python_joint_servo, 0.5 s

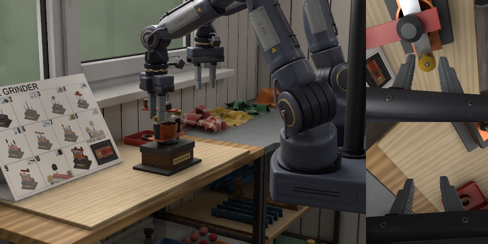R joints -44 27 -35 94 -5 68 56, 454 -138 234, 0 0 -100, 67 74 0, 36. L joints -43 44 -41 85 8 63 67, 511 99 176, 0 0 -100, -87 50 0, 33. Torso joints 507. Base. Camera -208 1578 520, 39 -90 -22, -92 -40 0
right.servo_j([-0.766, 0.475, -0.614, 1.635, -0.086, 1.181, 0.973])
right.gripper.move(0.036)
left.servo_j([-0.756, 0.774, -0.709, 1.475, 0.140, 1.100, 1.167])
left.gripper.move(0.033)
torso.move(0.507)
base.move(0.000, 0.000, 0.000)

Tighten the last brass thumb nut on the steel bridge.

left.servo_j([-0.889, 0.885, -0.974, 1.475, 0.381, 1.143, 2.101])
